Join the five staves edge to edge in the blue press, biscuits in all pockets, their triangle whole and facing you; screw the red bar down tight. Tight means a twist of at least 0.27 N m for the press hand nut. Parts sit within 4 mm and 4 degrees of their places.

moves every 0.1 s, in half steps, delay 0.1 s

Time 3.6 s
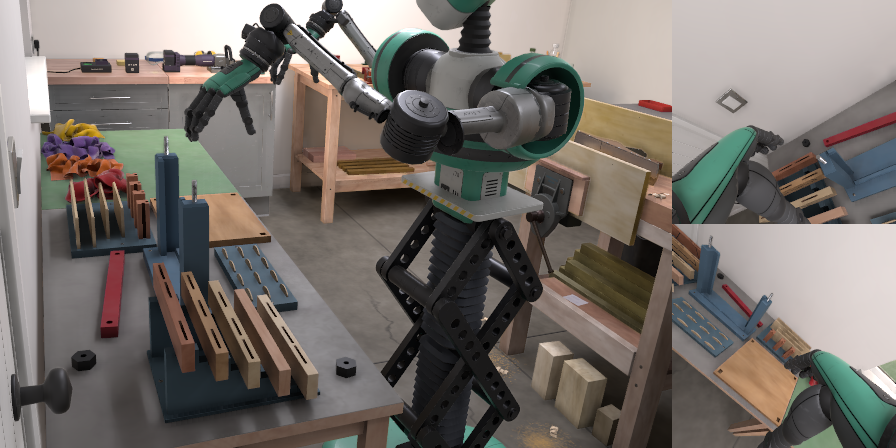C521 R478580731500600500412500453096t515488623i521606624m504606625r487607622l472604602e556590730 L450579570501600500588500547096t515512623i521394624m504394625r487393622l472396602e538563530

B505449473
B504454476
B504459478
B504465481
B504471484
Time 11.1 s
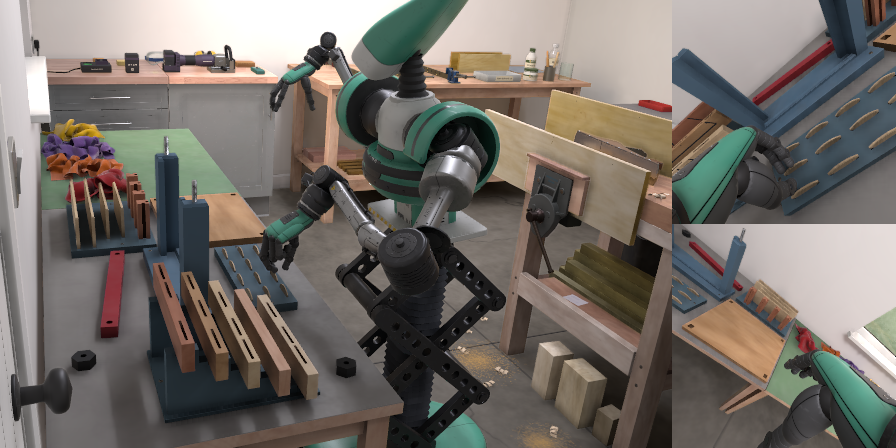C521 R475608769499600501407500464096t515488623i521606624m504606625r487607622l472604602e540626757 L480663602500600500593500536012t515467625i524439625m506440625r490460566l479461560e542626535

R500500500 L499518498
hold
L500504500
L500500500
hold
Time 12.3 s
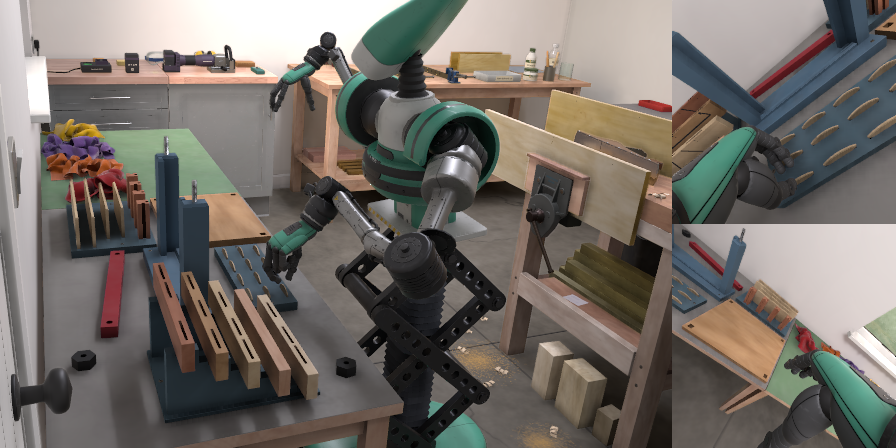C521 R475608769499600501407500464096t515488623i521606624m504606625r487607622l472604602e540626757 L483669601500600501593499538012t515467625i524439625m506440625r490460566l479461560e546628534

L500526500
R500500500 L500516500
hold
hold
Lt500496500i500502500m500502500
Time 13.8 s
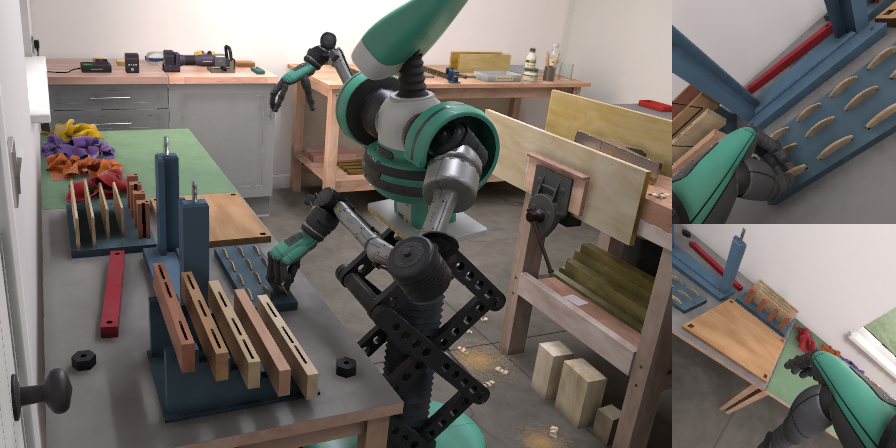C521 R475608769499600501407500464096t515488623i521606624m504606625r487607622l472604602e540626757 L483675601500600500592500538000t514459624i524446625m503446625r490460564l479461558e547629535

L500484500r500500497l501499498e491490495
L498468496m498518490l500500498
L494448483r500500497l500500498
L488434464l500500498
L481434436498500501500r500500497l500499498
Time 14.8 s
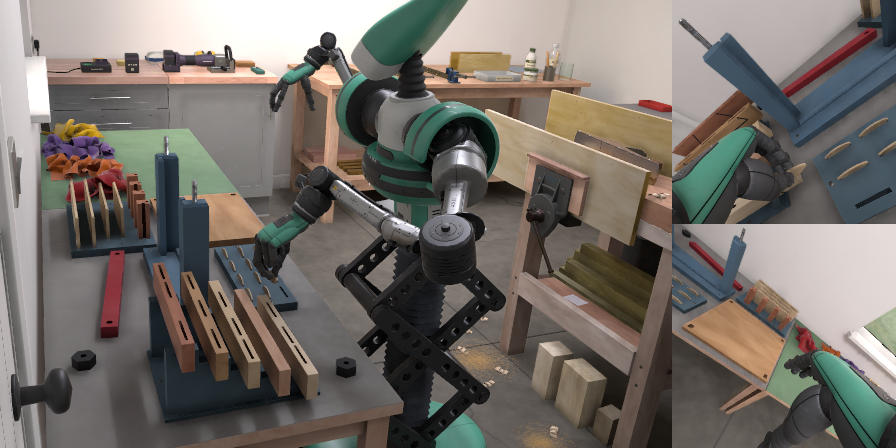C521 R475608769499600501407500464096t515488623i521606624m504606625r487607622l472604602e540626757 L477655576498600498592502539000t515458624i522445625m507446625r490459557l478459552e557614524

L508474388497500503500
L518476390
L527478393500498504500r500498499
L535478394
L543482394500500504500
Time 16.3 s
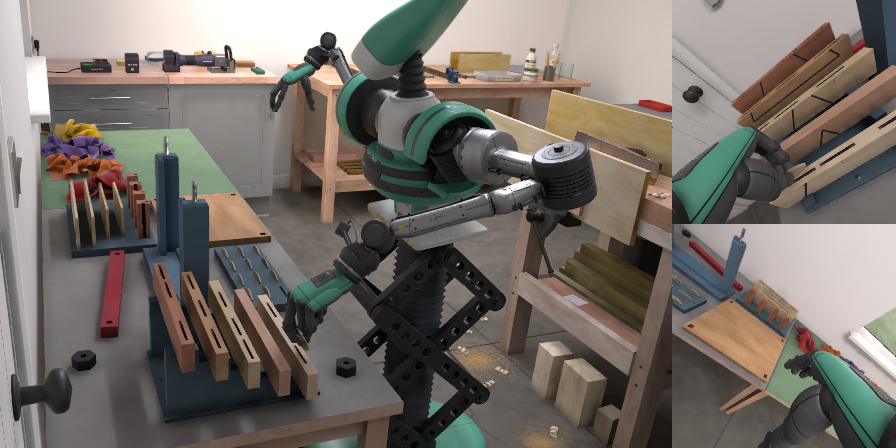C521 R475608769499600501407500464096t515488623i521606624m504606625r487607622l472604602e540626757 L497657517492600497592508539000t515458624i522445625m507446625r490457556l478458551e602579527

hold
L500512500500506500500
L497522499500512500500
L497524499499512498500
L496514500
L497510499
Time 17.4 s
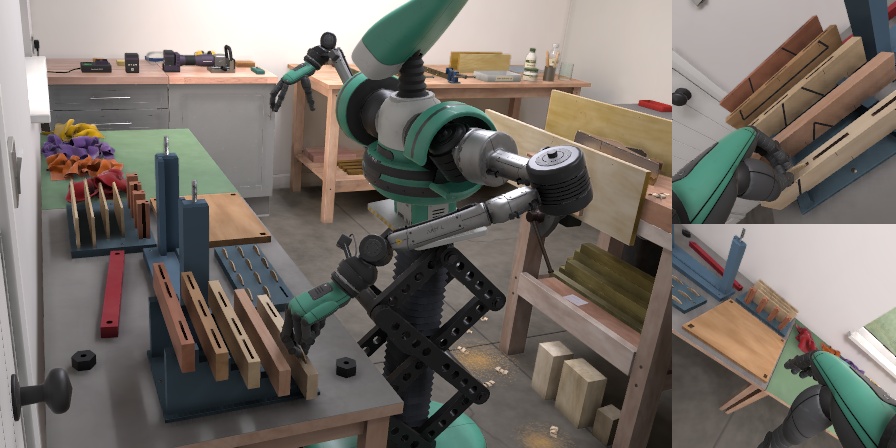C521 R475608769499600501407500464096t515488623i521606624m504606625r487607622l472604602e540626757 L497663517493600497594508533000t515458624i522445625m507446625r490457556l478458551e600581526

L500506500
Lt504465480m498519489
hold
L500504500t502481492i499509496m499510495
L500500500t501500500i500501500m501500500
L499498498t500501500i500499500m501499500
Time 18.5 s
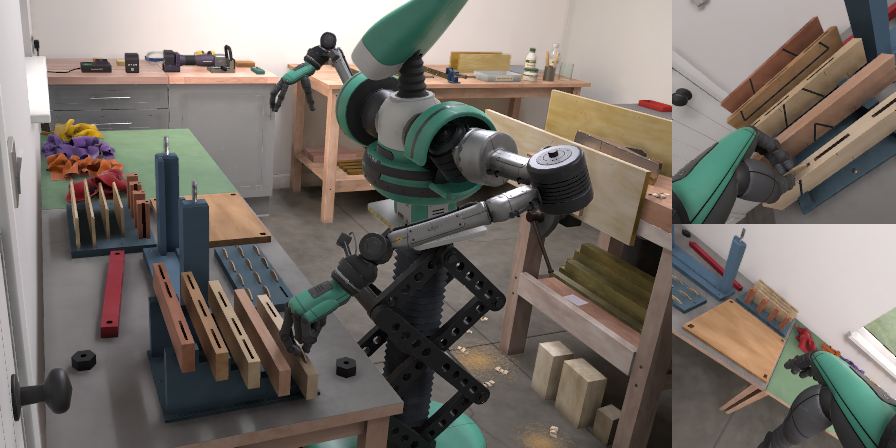C521 R475608769499600501407500464096t515488623i521606624m504606625r487607622l472604602e540626757 L497662517493600497594508533004t515461625i522442625m507442625r490457556l478458551e600580526

L500498500t500499500i501505500m499500500
L500510500i500505500m500499500r500500502
L500516500t500492498i499503499m500504499r500500499l500500499
L502518499t501484494i498506497m500509497r500500497l500500497
L502516499t501491497i499502498m500505498
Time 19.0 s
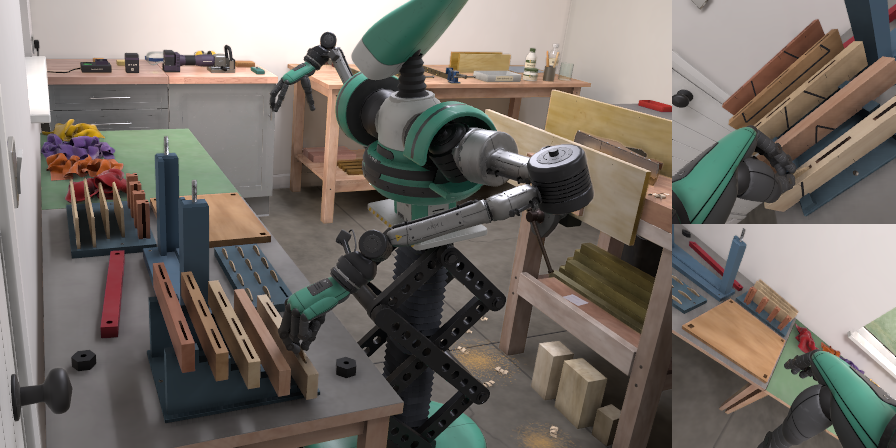C521 R475608769499600501407500464096t515488623i521606624m504606625r487607622l472604602e540626757 L496662517493600497594508533000t515460624i523448626m506444625r490460566l479461560e600580526

L504514498t501495498m500501499r500500497l500500498
Lr500499498l500499498
hold
hold
L500506500500500500500t500497499i500503499
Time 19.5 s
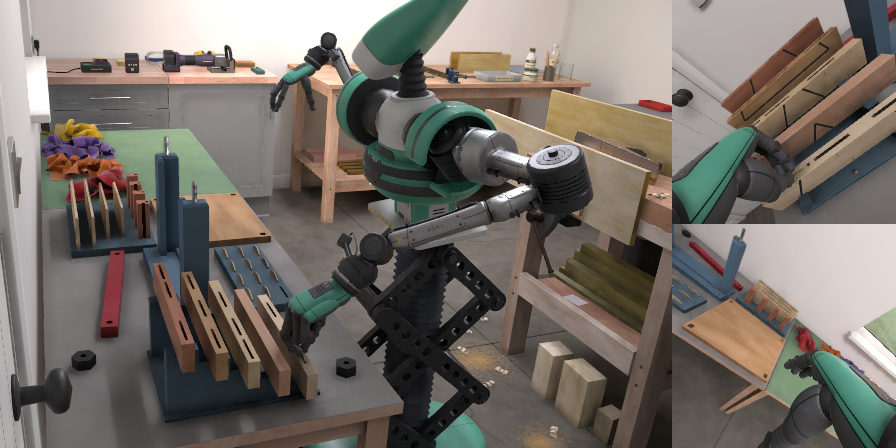C521 R475608769499600501407500464096t515488623i521606624m504606625r487607622l472604602e540626757 L497663517492600497594508533000t515458624i523446625m507446624r490459562l478460556e600581526

L500500500t500499500i500501500m500501500
L499498498t500501500i500499500m500499500
L499496498t500501500i500498500m500498500
L500484500t500502500i500498500m500498500
L500468504t500502500i500497500m500497500
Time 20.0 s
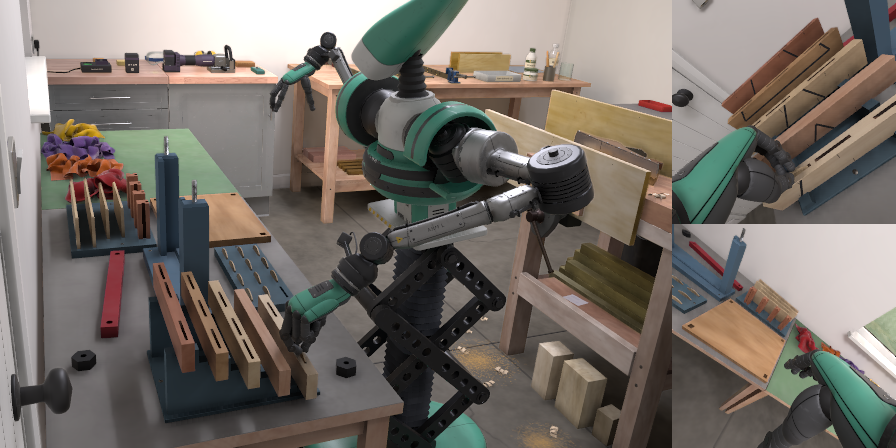C521 R475608769499600501407500464096t515488623i521606624m504606625r487607622l472604602e540626757 L497662517492600497594508533000t515459624i523445625m507445624r490459562l478460555e600580526

L491456519t500505500i500496500m500496500r500500501l500501501
L483456539t500506500r500500502l500501502
L470466569m500498501l501501503
L462478590499498498500i500499500r500500502
L458492603t500502501r500500502l500500502
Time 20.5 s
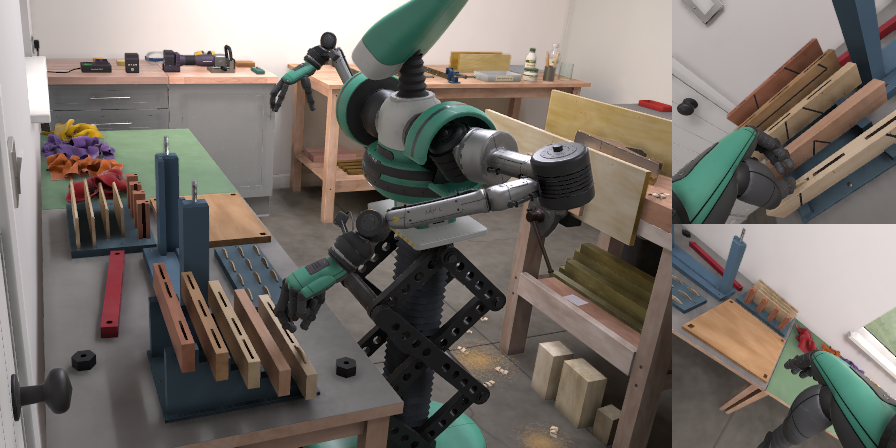C521 R475608769499600501407500464096t515488623i521606624m504606625r487607622l472604602e540626757 L494653524492600497594508533010t515465624i523440625m507440624r490459563l478461557e601580527

L458500605499498498500l500500501
L461506606501498497500r500501501
L464510607
L466514608503498497500
L468518607e402578497
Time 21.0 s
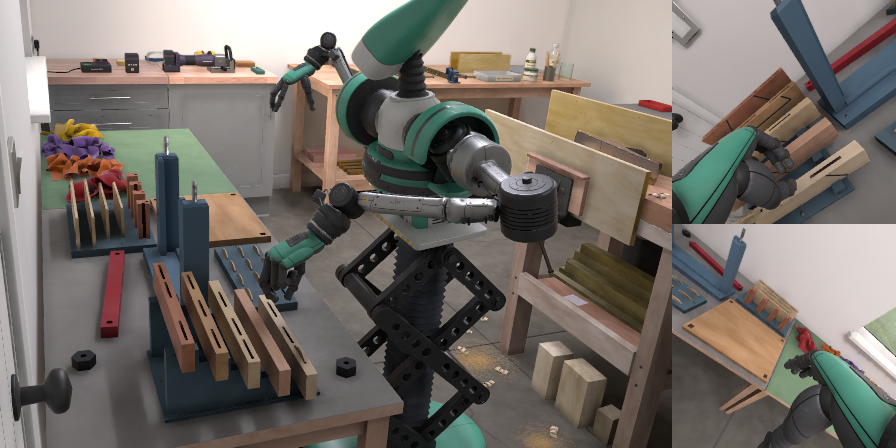C521 R475608769499600501407500464096t515488623i521606624m504606625r487607622l472604602e540626757 L484653550494600496593507535012t515467625i523440625m507440625r490460566l479461559e585594521

L470520606503498497500e397576506
L473522607502498495500e391574517
L474526607502498495500e391574531
L478532605502498495500e399570540
L481542601503498497500e410566548
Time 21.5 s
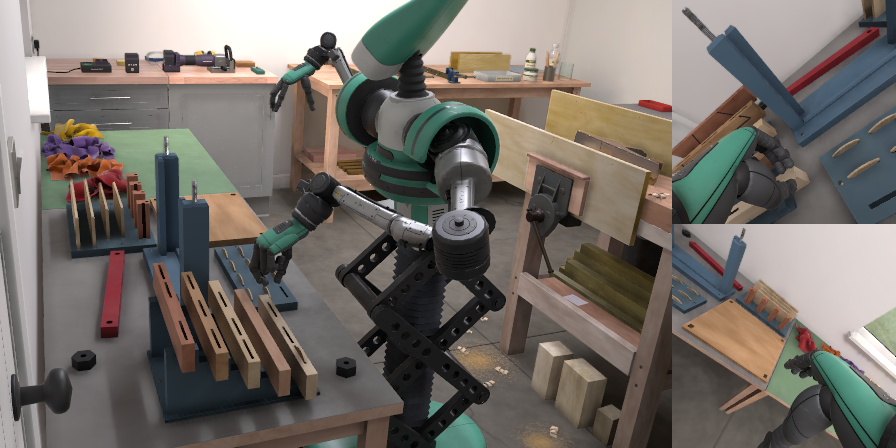C521 R475608769499600501407500464096t515488623i521606624m504606625r487607622l472604602e540626757 L477658577497600498593503537012t515467625i523440625m507440625r490460566l479461559e559613523

L486548593503498497500e424558551
L490554569
L494552540501500497500
L498546514
L499534503
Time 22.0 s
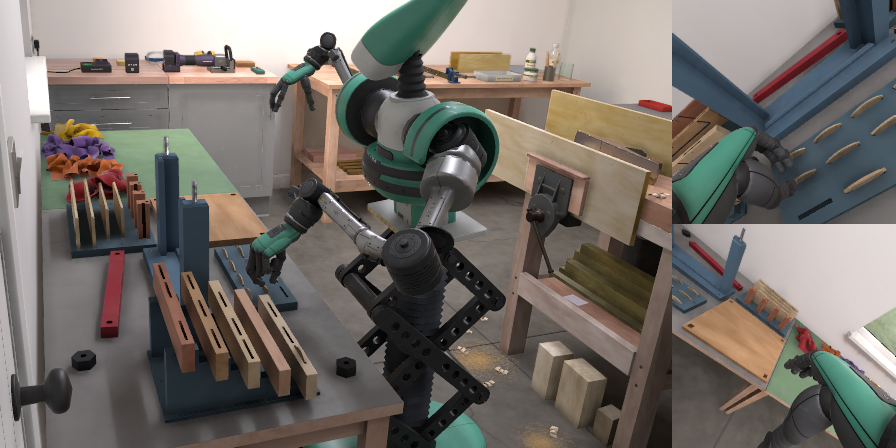C521 R475608769499600501407500464096t515488623i521606624m504606625r487607622l472604602e540626757 L474670596500600500592500538012t515467625i523440625m507440625r490460566l479461559e543626534

L502520499
hold
hold
hold
Lt500494499i500504500m500505500
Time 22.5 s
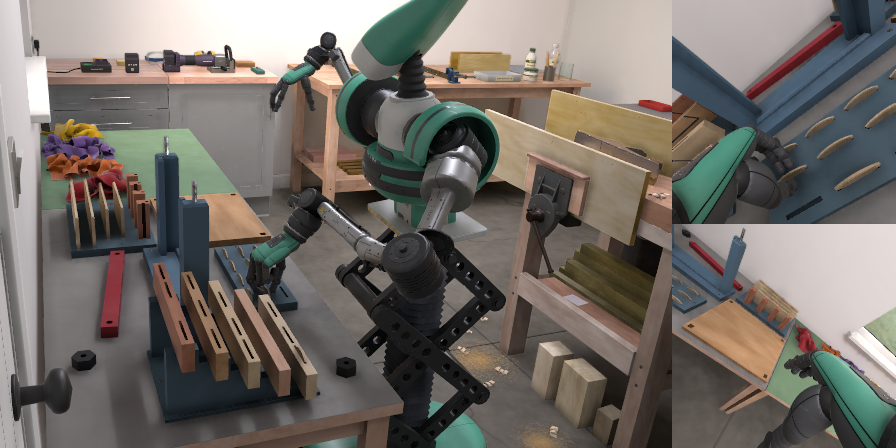C521 R475608769499600501407500464096t515488623i521606624m504606625r487607622l472604602e540626757 L474675597500600500592500538012t515467625i523440625m507440625r490460566l479461559e544628535

hold
Lt500494500i500504500m500505500
Lt500496500i500504500m500505500
Lt500501500i500504500m500505500
Li500505500m499500500
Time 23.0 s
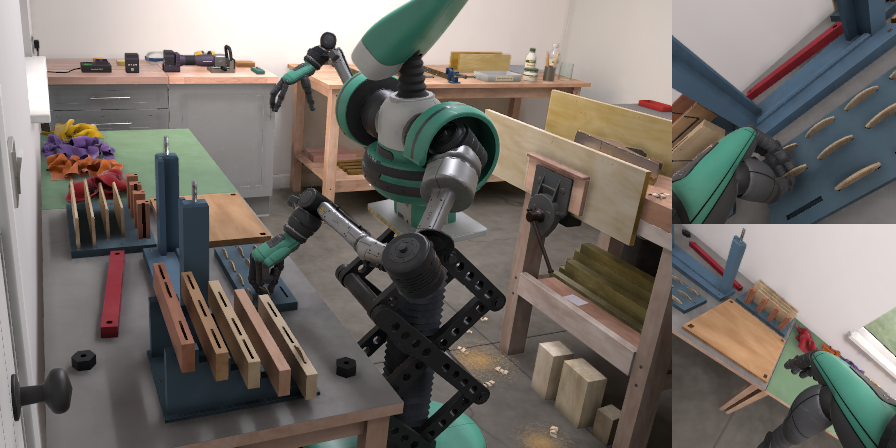C521 R475608769499600501407500464096t515488623i521606624m504606625r487607622l472604602e540626757 L474675597500600500592500538001t515462625i524446625m507446626r490460566l479461559e544628535

Lt502484495i499505498m499506497r500500499l500500499
Lt504469487i497510495m498512493r500500497l500500498
L500500500t506460478i496515491m498518489l501500497
Lt505464479i496517491m499519488r500500497
L500492500i496518491r500500497l501499497
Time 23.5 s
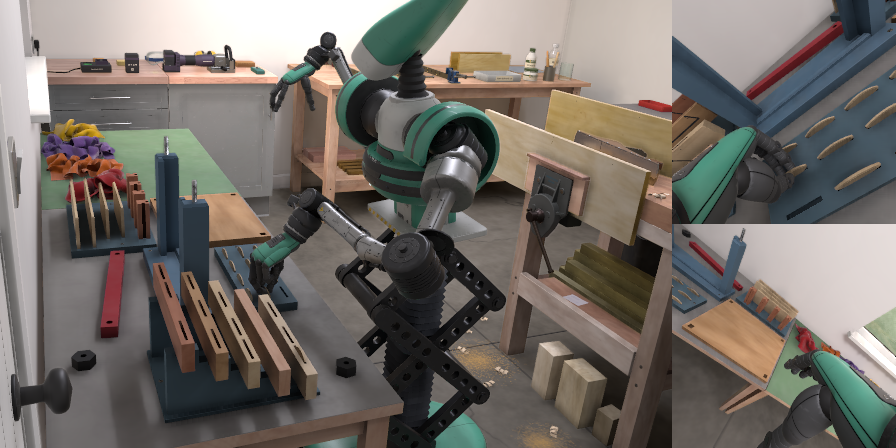C521 R475608769499600501407500464096t515488623i521606624m504606625r487607622l472604602e540626757 L474675597500600500592500538000t515459624i524446625m506446626r490460563l479461557e544628535

L500478500t505465480r500500497
L500456496r500500497l500500498
L501434488r500500497l500500498
L505422467e508460474
L508424441499500503500e530448460
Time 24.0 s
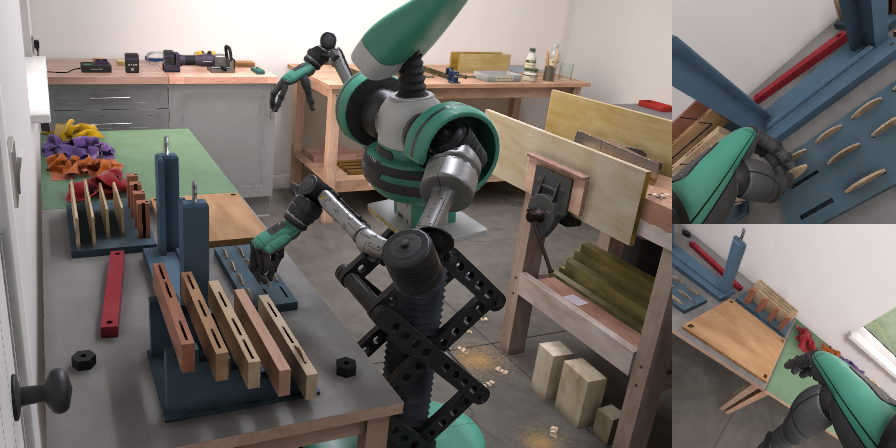C521 R475608769499600501407500464096t515488623i521606624m504606625r487607622l472604602e540626757 L474665595500600500592500538000t515459624i526447625m506446626r491460558l479460553e544626534

L511438415r499499499l500499499e560442453
L516458402499498503500e582444453
L519474394499498503500e598438459
L523490392497500503500r500499499l500499499
L525498392497500503500
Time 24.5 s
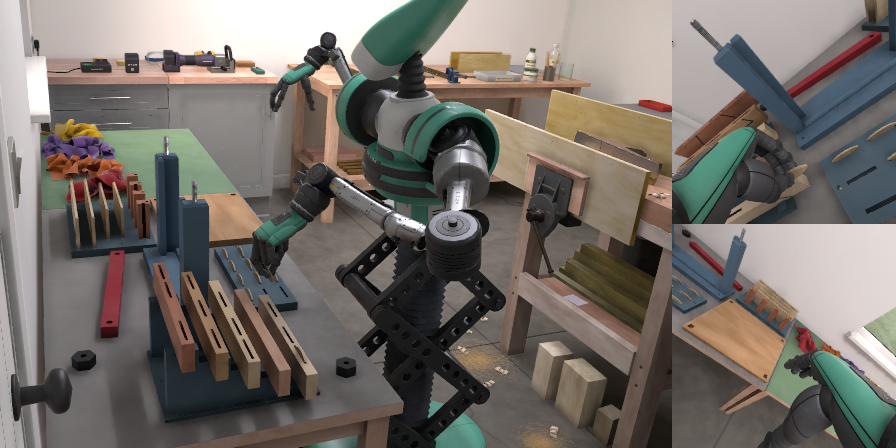C521 R475608769499600501407500464096t515488623i521606624m504606625r487607622l472604602e540626757 L477653573498600499592502539000t515459624i526447625m506446626r490459557l478459552e559612523

L529504392497500503500
L532508393i493518491r500498499
L535512395500500504500
L535516400498500505500
L537518408498500505500
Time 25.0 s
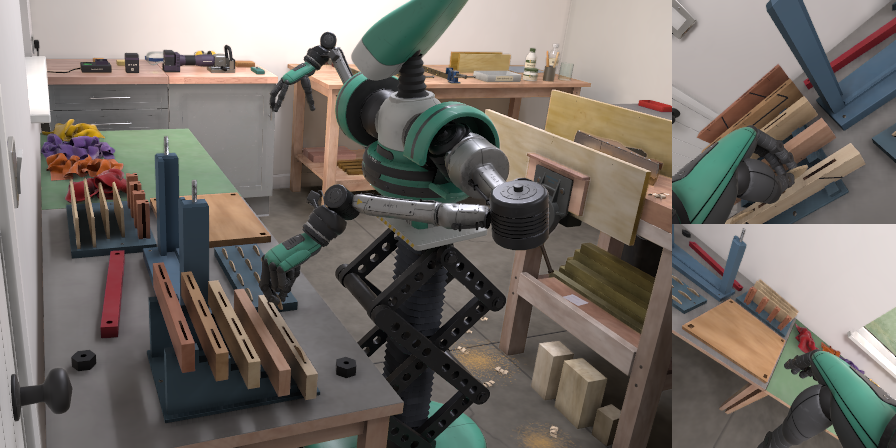C521 R475608769499600501407500464096t515488623i521606624m504606625r487607622l472604602e540626757 L484655546495600498592506539000t515459624i527447625m506446626r490457556l478459551e584595520

L529518429
L519518456
L509516481
L504508494
Li492518490m498520487
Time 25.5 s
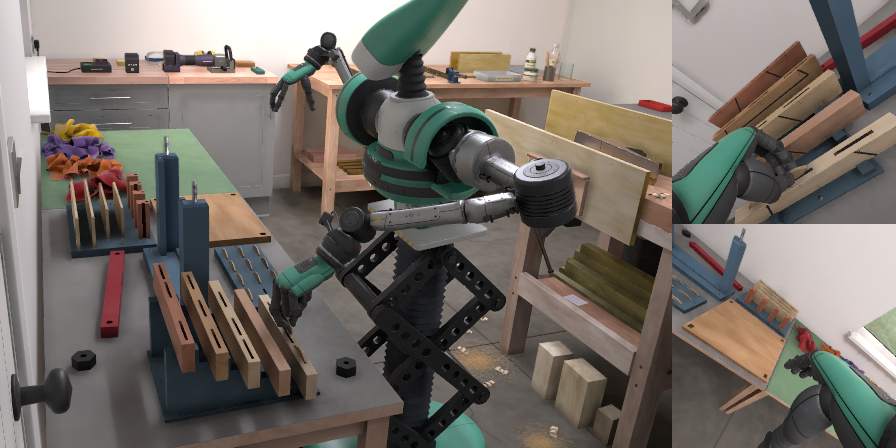C521 R475608769499600501407500464096t515488623i521606624m504606625r487607622l472604602e540626757 L490660534493600497592507538000t515459624i527448624m506446626r490457556l478459551e594586523

hold
L500500500
L500500500499500503500m497519488
L501504497495496504500
L502506499494494507500
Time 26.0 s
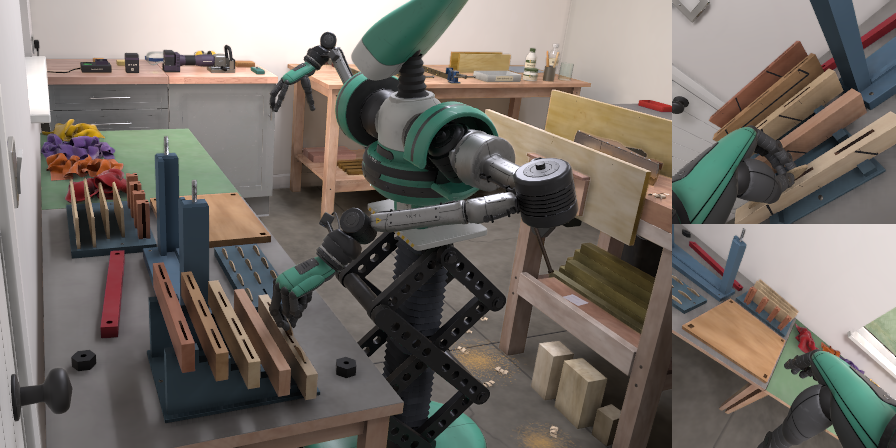C521 R475608769499600501407500464096t515488623i521606624m504606625r487607622l472604602e540626757 L490660533492600496592509539000t515459624i525447625m507446626r490457556l478459551e594586523

L500510500496496506500
L497510499
L497510497
L499510498
L502512499
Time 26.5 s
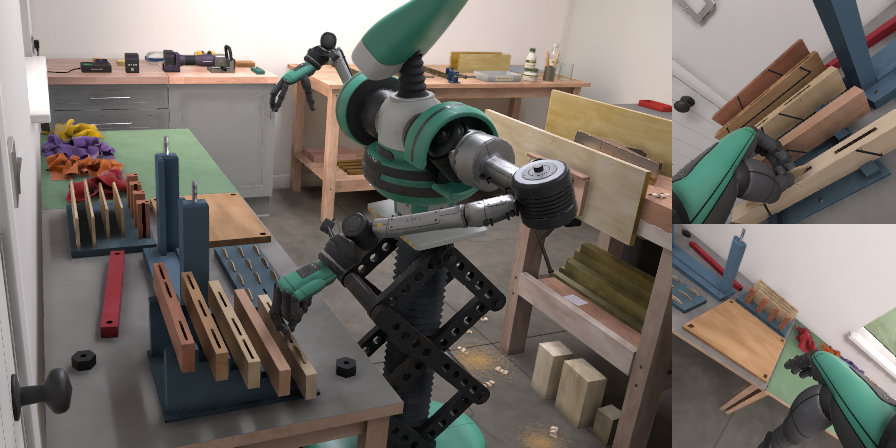C521 R475608769499600501407500464096t515488623i521606624m504606625r487607622l472604602e540626757 L489662533489599494591512540000t515459624i525447625m507446626r490457556l478459551e594586523

L502512499
L500510500
hold
hold
hold
hold
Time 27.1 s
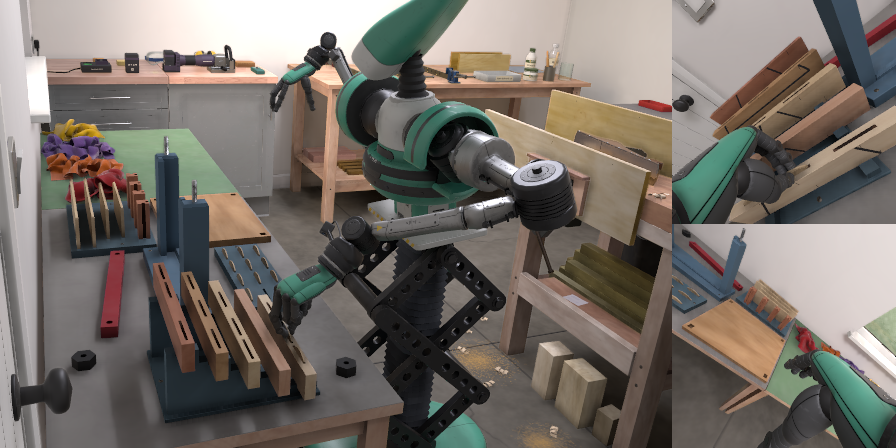C521 R475608769499600501407500464096t515488623i521606624m504606625r487607622l472604602e540626757 L489663533489599494591513540000t515459624i525447625m507446626r490457556l478459551e593587523

L500502500t503475488i496514494m498514492
L500500500t501492497i499504498m499505498
L498498501t500501500i500499500m499500500
L499496503t499501500i499499500m498499500
L499488503t499501500i499498500m499498500
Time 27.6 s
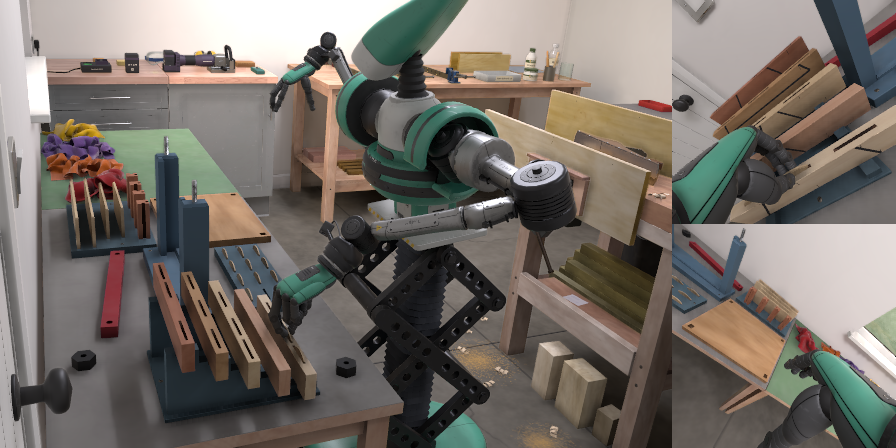C521 R475608769499600501407500464096t515488623i521606624m504606625r487607622l472604602e540626757 L489663533489599494591512541001t516461624i525445625m508445626r490457556l478459551e593587523

L499480503t500497499i498501500m499504498r500503510l501502508
L498482501t501490497i498505499m498508497r500502508l501502507
Lt502483494i498508497m498511495r500501503l500501503
L499504498t502484494i498508497m499509496r500500497l500500498
L499512498t501486494r500500497
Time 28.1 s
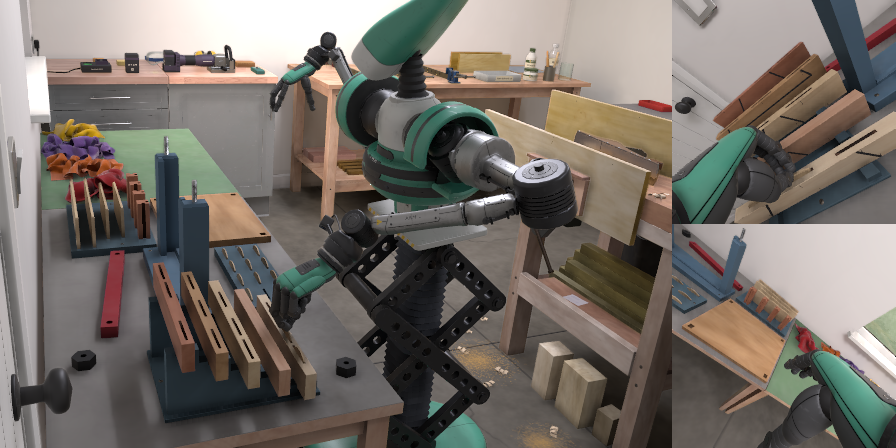C521 R475608769499600501407500464096t515488623i521606624m504606625r487607622l472604602e540626757 L489660533489599494591512540000t516455623i523447624m505450624r490459562l479460557e594586523

L502516499r500500497l501499498
L502518499t501486494r500499497l501499498
L504518498t501487494l500499498
L502518499t501488495r500499498l500500498
L502518499t501488495l500499498
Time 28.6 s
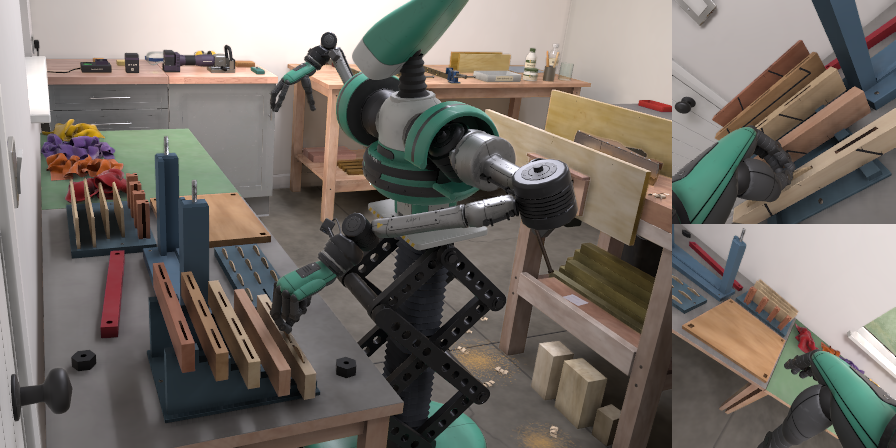C521 R476608770499600500407499464096t515488623i521606624m504606625r487607622l472604602e540626757 L489662533488599493591513540000t516453622i523446625m506452623r490459558l479459553e594587523

Lr499499498
Ll500499499
Lr499499499
L501518497
L501512497t501491496i499507497m500504498r500499500
L500502500500500500500t500500499i500502498m500498500r500500502l501501503
L498492501t499510502i500496500m500490502r500502505l501503505
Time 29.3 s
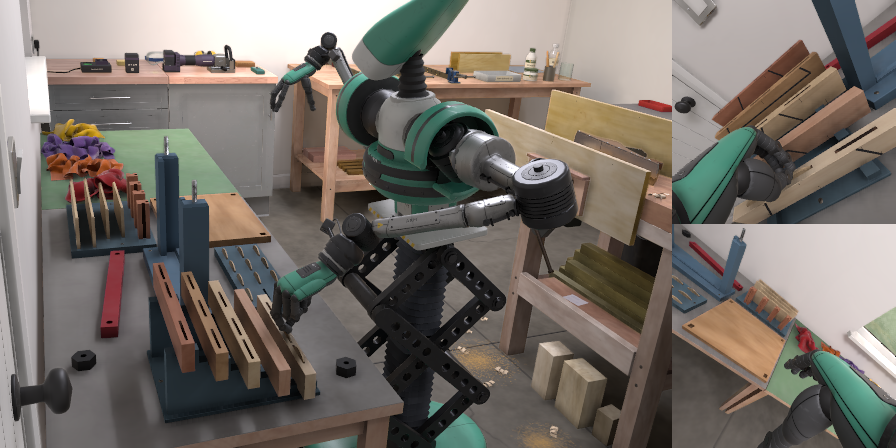C521 R476608769499600501407500464096t515488623i521606624m504606625r487607622l472604602e540626757 L489662533489599493591513540000t517453622i524446625m506451623r490457556l478458551e594586523

L497478503t498513503i500494501m500488503r500502509l500502504
L490466520i500494501m500491502
L481460549501500497500l500500502
L469464576502500495500t500502500r500500502
L461474591504500494500l501500502
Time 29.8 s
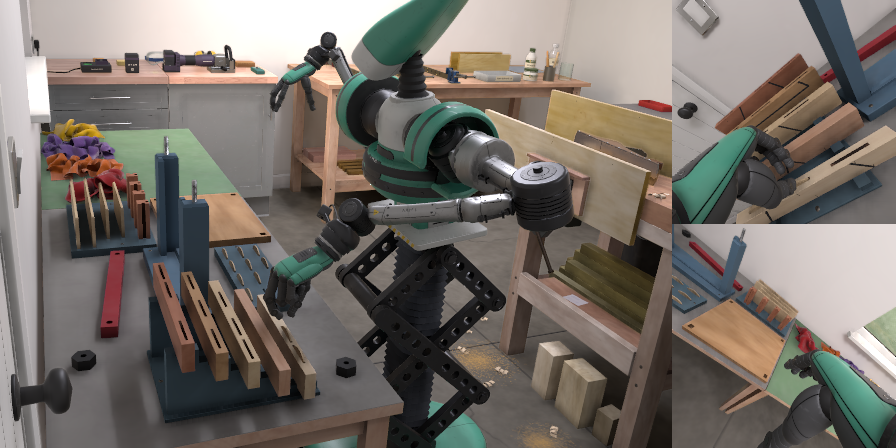C521 R475608769499600501407500464096t515488623i521606624m504606625r487607622l472604602e540626757 L487655539489599494591512540012t515466625i524440625m506440625r490459565l478461557e593587523

L456486600504502494500l501500502
L454496605504502494500e396578493
L455506607503502492500e384576503
L456516604504502494500l500500501
L457528602504502494500
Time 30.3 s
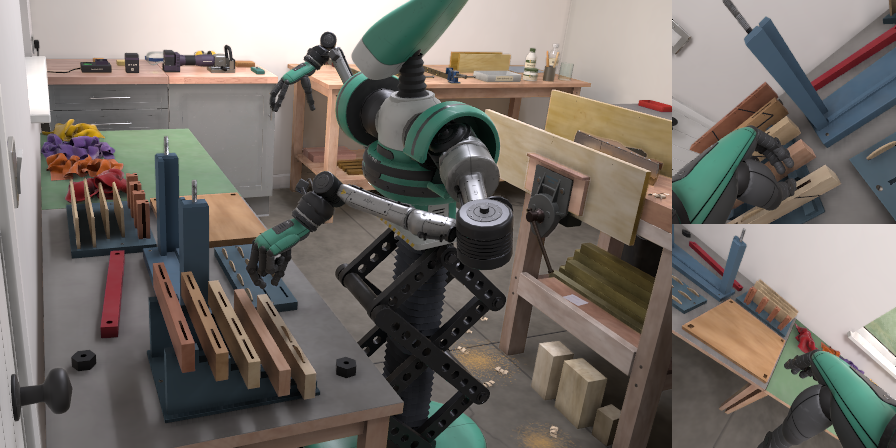C521 R475608769499600501407500464096t515488623i521606624m504606625r487607622l472604602e540626757 L476653565495600497592506540012t515467624i524439625m506440625r490460566l479461559e571605520

L456536600504502494500
L458544594504502494500
L460554589505502496500e417552549
L469558572503502497500
L478558548
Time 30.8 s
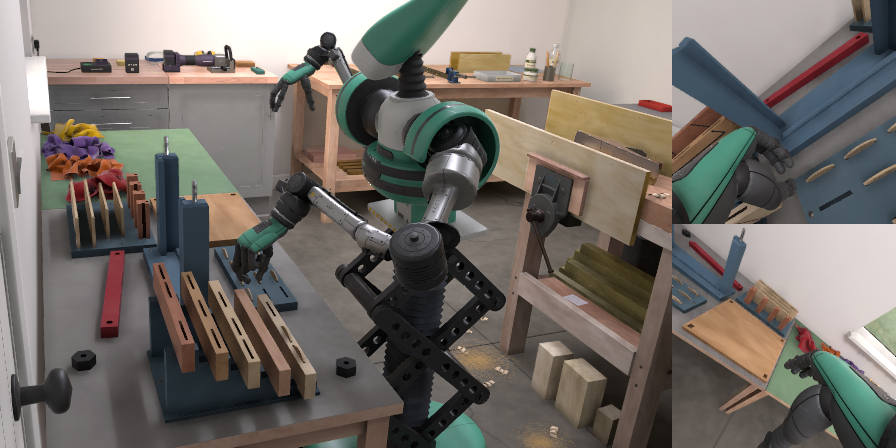C521 R475608769499600501407500464096t515488623i521606624m504606625r487607622l472604602e540626757 L466664588500600500592500538012t515467624i524439625m506440625r490460566l478461560e546621530

L489552525502500499500
L497544508
L501528502
hold
L500502500
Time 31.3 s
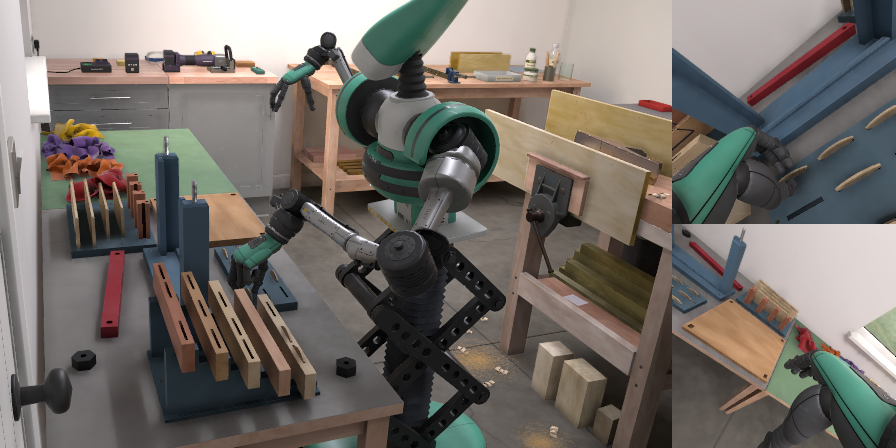C521 R475608769499600501407500464096t515488623i521606624m504606625r487607622l472604602e540626757 L464675593501600501592499538012t515467624i524439625m506440625r490460566l478461560e541627536

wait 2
Lt500495500i500505500m500505500
hold
Lt500495500i500505500m500505500
Lt500495500i500505500m500505500
Li500505500m500505500
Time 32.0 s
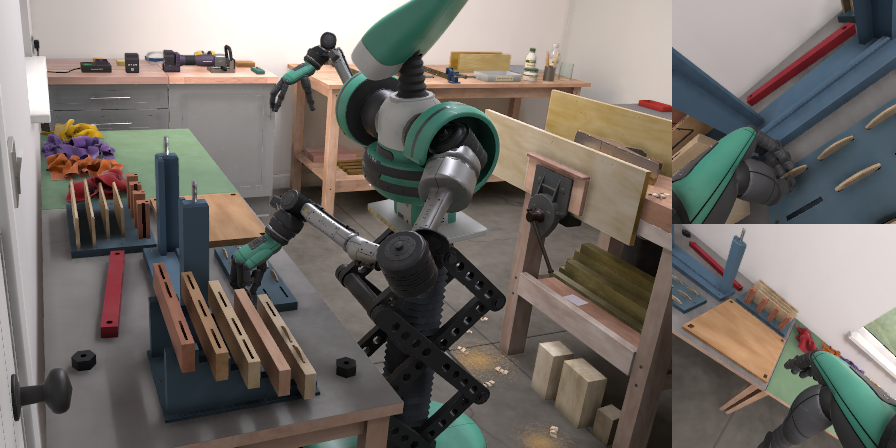C521 R475608769499600501407500464096t515488623i521606624m504606625r487607622l472604602e540626757 L464675593500600501592499538003t515462624i524444625m506444625r490460566l478461560e542627536

Lt501493498i499503499m500503498r500500499
Lt503478490i497509495m499509494r500500497l501500498
Lt505466481i496515492m499515490
L500492500t505464479i496518491m499517489r500500497l501500497
L500480500t505465480m500518489r500500497
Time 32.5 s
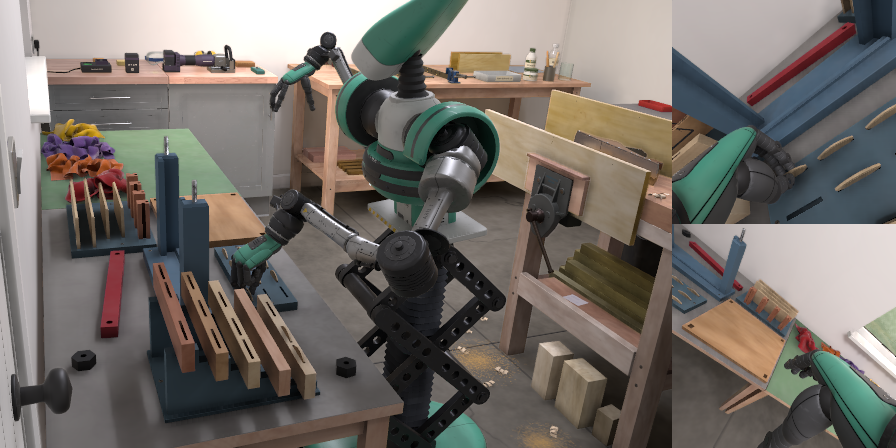C521 R475608769499600501407500464096t515488623i521606624m504606625r487607622l472604602e540626757 L464675593500600501592499538000t515459624i523446625m505446625r490460564l479461558e542627536

L502466495t505466481r500500497l501500497
L507456486498502501500i496519491r500500497
L513446470m500517490r500500497l500500498
L522434452499502503500r500499497l500500498e535456462
L530432436498502505500e553446453
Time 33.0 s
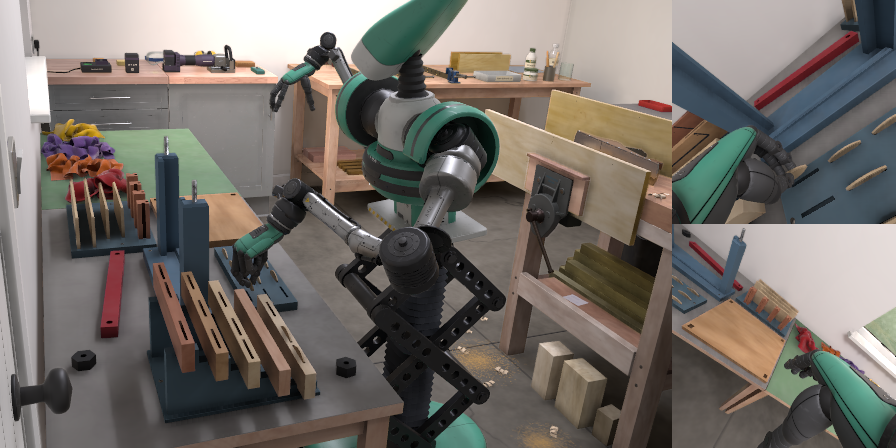C521 R475608769499600501407500464096t515488623i521606624m504606625r487607622l472604602e540626757 L465666590500600500593500537000t515459624i525447625m505447625r490460560l479461554e543624533

L535438424498504505500i494517492r500499498l500499498
L540458415498502505500
L541480408498500505500
L542504410496498506500i495518491r500499499l500499499
L536522417498498505500
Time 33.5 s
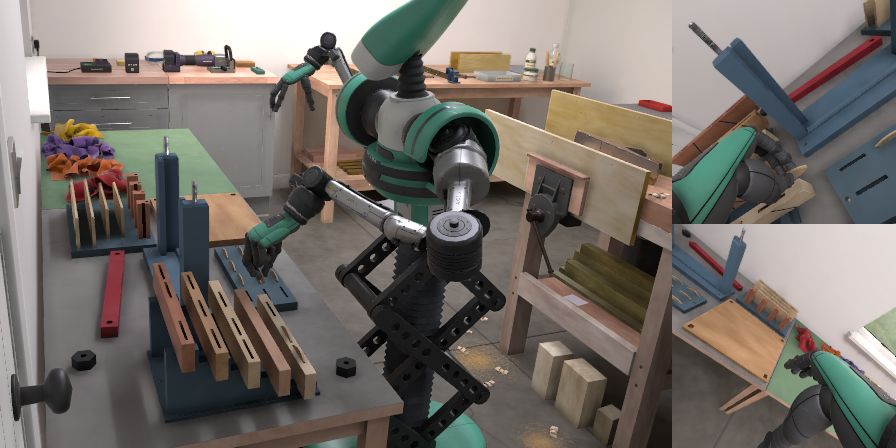C521 R475608769499600501407500464096t515488623i521606624m504606625r487607622l472604602e540626757 L473654571495600499593505536000t515459624i524447625m506446625r490459557l478460552e562611522

L529528438498498505500
L517528461499498503500r499499499l500499500
L509520482
hold
hold
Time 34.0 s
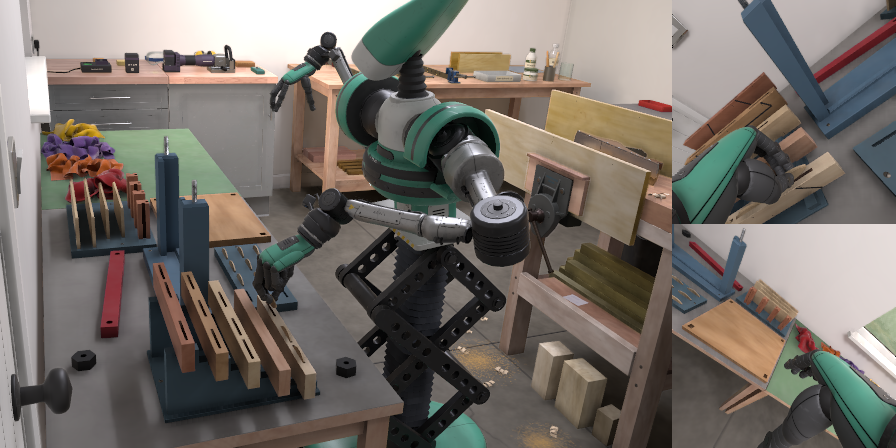C521 R475608769499600501407500464096t515488623i521606624m504606625r487607622l472604602e540626757 L480659558492600497592509537000t515459624i521446625m505447625r490457556l478458551e577603520

hold
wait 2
L501502502496504506500
L501506502493508510500
L501510502493506510500
L499510498
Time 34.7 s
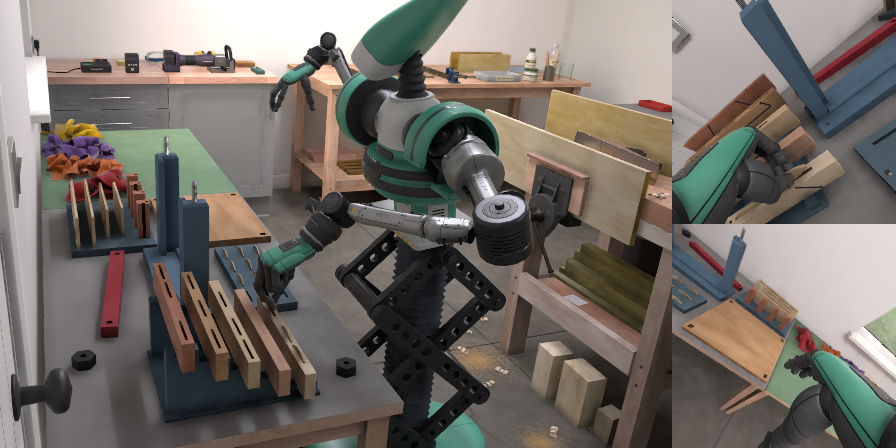C521 R475608769499600501407500464096t515488623i521606624m504606625r487607622l472604602e540626757 L480660558488599495593513535000t515459624i521446625m505447625r489457556l478458551e578602520

L499510498
L499510498
L500512500
L500512500
Lt504466481
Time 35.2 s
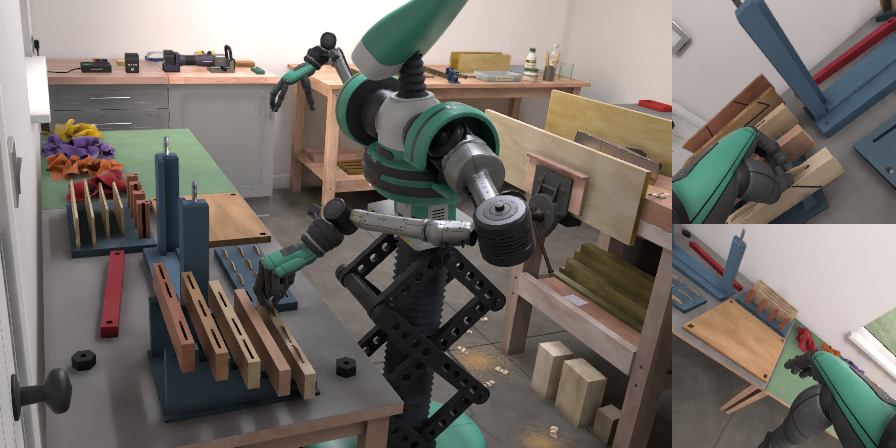C521 R475608769499600501407500464096t515488623i521606624m504606625r487607622l472604602e540626757 L479663557486599494593515534000t514459623i521446625m505447625r489457556l478458551e579603521

hold
hold
L499502498t503474488i499515493m500513493
L500500500t501491497i500505498m500505498
L498498501t500501500i499499500m499500500
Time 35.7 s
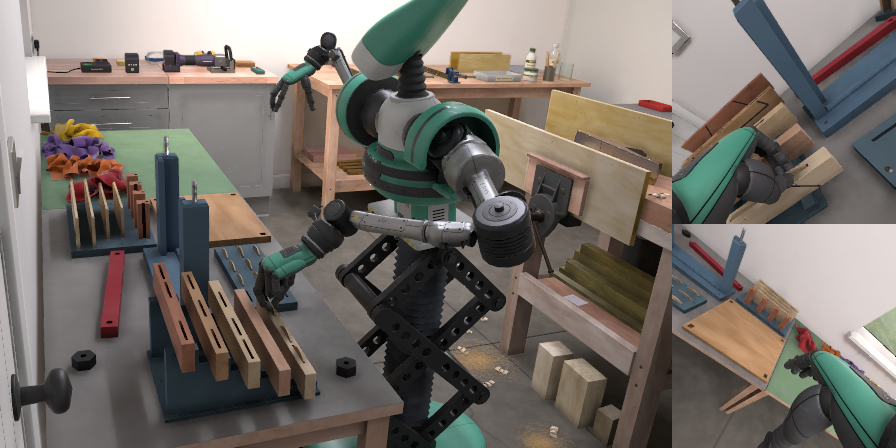C521 R475608769499600501407500464096t515488623i521606624m504606625r487607622l472604602e540626757 L479663557486599494593515534000t514459624i522446625m507446625r489457556l478458551e579603521

L499496503t499501500i498499500m497499500
L500488500t499501500i499498500m499498500
L500480500t501497499i502502499m500502499r501502510l501503509
L499482498t502489497i501506498m500506498r501502508l501503507
Lt502483494i500509497m500509496r500501503l501501503
